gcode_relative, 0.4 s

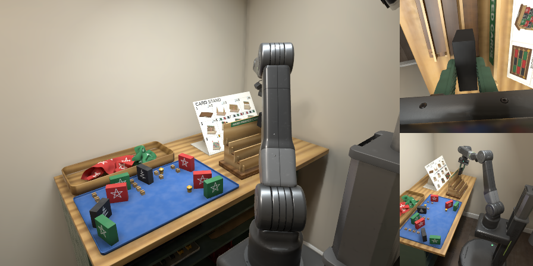R 492 -476 247, 15 -1 -99, 99 -7 15, 26. Base. Camera -268 495 618, 75 -56 -36, -60 -80 -2

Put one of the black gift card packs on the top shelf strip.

G91 G1 X16.8 Y-4.6 Z-23.6 A0.0 B0.0 C-0.4 S0.0
